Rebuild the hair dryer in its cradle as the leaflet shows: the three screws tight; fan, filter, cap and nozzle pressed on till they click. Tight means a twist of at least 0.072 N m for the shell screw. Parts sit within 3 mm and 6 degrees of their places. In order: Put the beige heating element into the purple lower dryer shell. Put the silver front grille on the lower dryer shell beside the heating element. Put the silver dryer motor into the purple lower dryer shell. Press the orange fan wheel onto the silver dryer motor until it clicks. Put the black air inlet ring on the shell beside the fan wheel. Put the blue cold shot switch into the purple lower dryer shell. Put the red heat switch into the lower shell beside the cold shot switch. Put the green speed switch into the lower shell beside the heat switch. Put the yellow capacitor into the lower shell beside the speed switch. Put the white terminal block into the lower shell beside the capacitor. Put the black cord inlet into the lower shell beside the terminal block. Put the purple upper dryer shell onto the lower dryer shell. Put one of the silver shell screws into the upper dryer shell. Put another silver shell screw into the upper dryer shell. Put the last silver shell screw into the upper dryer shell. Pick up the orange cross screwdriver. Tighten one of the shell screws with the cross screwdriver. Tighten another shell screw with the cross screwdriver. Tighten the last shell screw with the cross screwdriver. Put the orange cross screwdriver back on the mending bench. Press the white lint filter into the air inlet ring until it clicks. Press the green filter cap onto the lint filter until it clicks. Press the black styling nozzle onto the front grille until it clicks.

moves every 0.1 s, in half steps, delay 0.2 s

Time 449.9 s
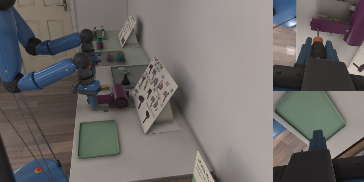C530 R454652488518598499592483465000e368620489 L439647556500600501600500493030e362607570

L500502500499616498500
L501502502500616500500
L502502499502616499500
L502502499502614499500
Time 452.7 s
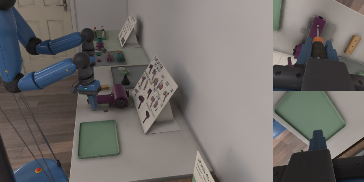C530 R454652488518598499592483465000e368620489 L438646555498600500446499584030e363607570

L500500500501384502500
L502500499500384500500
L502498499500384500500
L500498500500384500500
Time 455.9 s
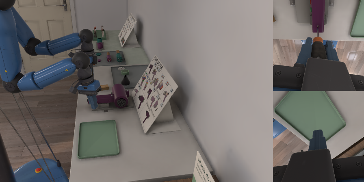C530 R454652488518598499592483465000e368620489 L439647555501600499478499403030e362608570

L500504500499620498500
L500504500499618498500
L500504500499618498500
L500504500499618498500
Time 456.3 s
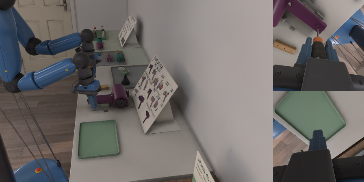C530 R454652488518598499592483465000e368620489 L438647555500600498410499456030e362607571

L500504500499620498500
L500504500499620498500
L500504500499618498500
L498504501499618498500
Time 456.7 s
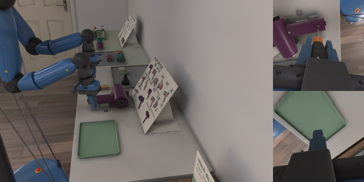C530 R454652488518598499592483465000e368620489 L438647555498600499409499542030e363607570

L498504501499620498500
L500504500499612498500
L500504500500570500500
hold
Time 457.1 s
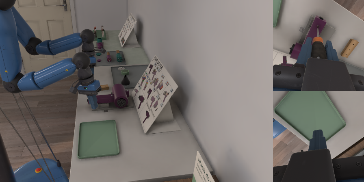C530 R454652488518598499592483465000e368620489 L438647555498600500474499597030e363607570

hold
hold
L500496500500496500500
L500490500500482500500
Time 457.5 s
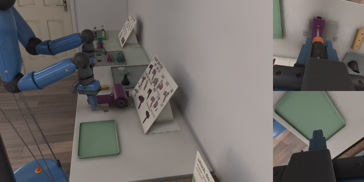C530 R454652488518598499592483465000e368620489 L438647555498600501484499599030e363607570

L500490500498444501500
L500494500498406501500
L500498500500388500500
L500500500500384500500
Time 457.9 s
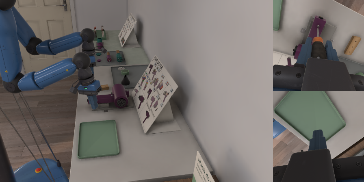C530 R454652488518598499592483465000e368620489 L438646555498600499446500584030e363607570

L500500500501384502500
L500498500501384502500
L501498497500384500500
L501500497500384500500
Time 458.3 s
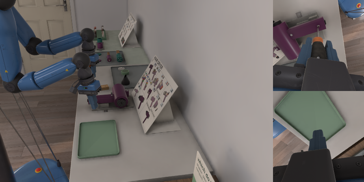C530 R454652488518598499592483465000e368620489 L439646555499600498401499511030e363607571

L500500500501386502500
L499498503501386502500
L500498500500384500500
L500500500500384500500
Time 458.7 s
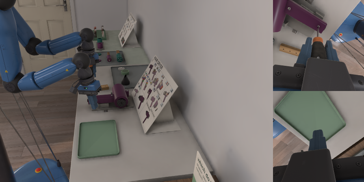C530 R454652488518598499592483465000e368620489 L439646555501600498428499431030e362607571

L501500502500384500500
L501498502498384501500
L500498500498384501500
L500498500500384500500
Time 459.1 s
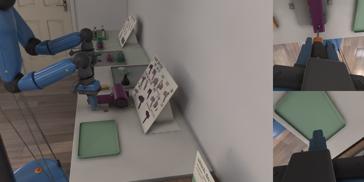C530 R454652488518598499592483465000e368620489 L439646555502600499508499400030e362608570

L500500500500386500500
L498500501500386500500
L498498501500384500500
L498498501500384500500
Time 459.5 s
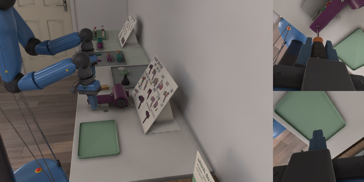C530 R454652488518598499592483465000e368620489 L439646556502600501582499442030e362608570

L498502501499384503500
L498504501499392503500
L500508500500434500500
L500510500502486499500
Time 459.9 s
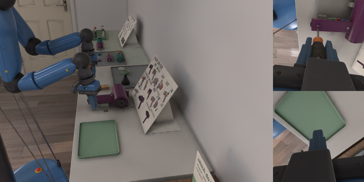C530 R454652488518598499592483465000e368620489 L439647556500600501597500525030e363607570

L500506500502546499500
L501506502501594497500
L501506502499614498500
L501504502500618500500
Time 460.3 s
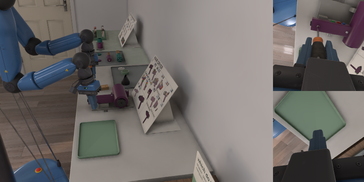C530 R454652487518598499592483465000e368620489 L439647555501600502600499499030e362607570

L501506502502618499500
L500506500502620499500
L500506500502620499500
L500506500501618497500
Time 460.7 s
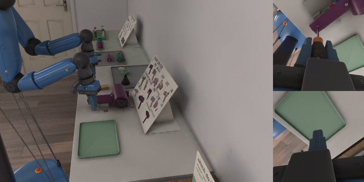C530 R454652488518598499592483465000e368620489 L439647555502600500562499421030e362608570

L501506502499618498500
L503506501500618500500
L502506499502620499500
L500506500501620497500
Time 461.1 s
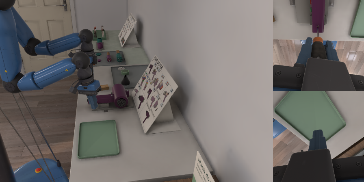C530 R454652488518598499592483465000e368620489 L439647555501600498478499402030e362608571

L500506500501618497500
L500506500499618498500
L501506502499620498500
L501506502499620498500
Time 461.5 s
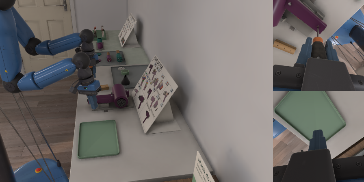C530 R454652488518598499592483465000e368620489 L438647555500600498410499456030e362607571

L500506500499618498500
L500506500499618498500
L500506500499620498500
L501506502499620498500
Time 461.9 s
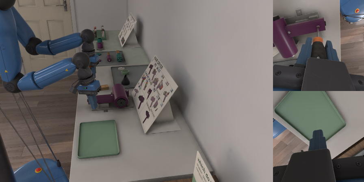C530 R454652488518598499592483465000e368620489 L438647555498600499409499542030e363607570

L501506502499620498500
L501506502499610498500
L500506500499568498500
L500506500500526500500
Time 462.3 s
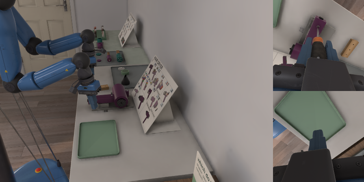C530 R454652488518598499592483465000e368620489 L438648555498600500474499596030e363607570

hold
hold
L500498500500494500500
L500492500500482500500
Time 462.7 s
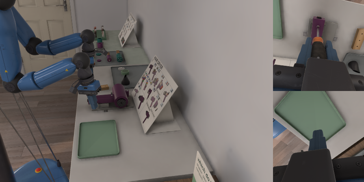C530 R454652488518598499592483465000e368620489 L438648555498600501484499599030e363607570

L500490500500444500500
L500494500500406500500
L499498498500388500500
L499498498500384500500
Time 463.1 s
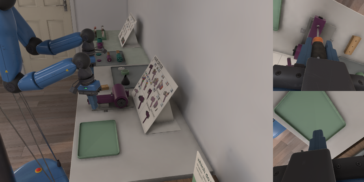C530 R454652488518598499592483465000e368620489 L439646555498600500446499584030e363607570

L500498500500384500500
L500500500500384500500
L500500500500384500500
L500500500498386501500
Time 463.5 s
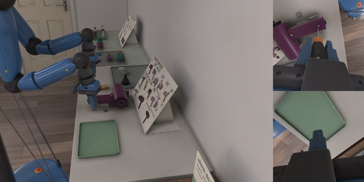C530 R454652488518598499592483465000e368620489 L439646555499600498401499511030e363607570

L500500500499386503500
L500498500501384502500
L500498500500384500500
L500500500500384500500
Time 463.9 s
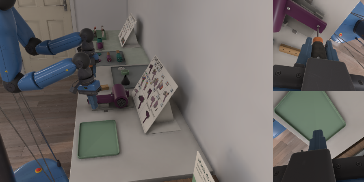C530 R454652488518598499592483465000e368620489 L439646555501600498428499431030e362607571

L501500502500384500500
L503498501500384500500
L500498500498384501500
L500498500498386501500
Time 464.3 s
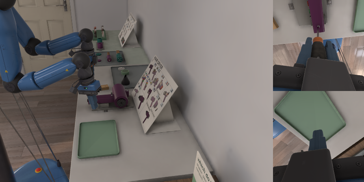C530 R454652488518598499592483465000e368620489 L439646555502600500508499400030e362608570

L498498501501384502500
L498498501501384502500
L500500500500384500500
L500500500500384500500
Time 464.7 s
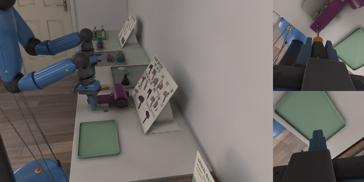C530 R454652488518598499592483465000e368620489 L439646555501600501582499442030e362608570

L498502501500384500500
L498504501500394500500
L498508501500434500500
L498510501500484500500
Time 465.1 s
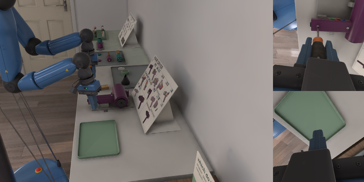C530 R454652488518598499592483465000e368620489 L439647556500600502597499524030e362607570

L501508502500546500500
L501508502500594500500
L500506500502614499500
L500506500502618499500
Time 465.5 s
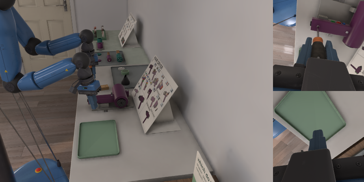C530 R454652488518598499592483465000e368620489 L439648555501600501600499499030e362607570

L501506502500620500500
L501506502500620500500
L500506500501618497500
L500506500501618497500
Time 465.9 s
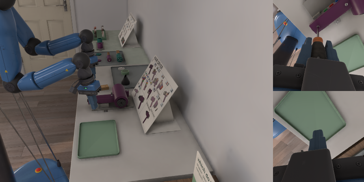C530 R454652488518598499592483465000e368620489 L439648555502600500562499421030e362608570

L500506500502620499500
L501506502500620500500
L501506502500618500500
L500506500501618497500
